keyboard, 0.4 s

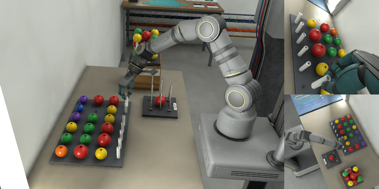R -43 623 982, 1 100 1, -79 1 -61, 3, tips 12 30 104, 18 50 105, 4 41 104. Base. Camera 747, 2 53 85, 100 -4 0

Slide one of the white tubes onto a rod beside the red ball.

> d50 r58 w43 i2 q2 l1 x3
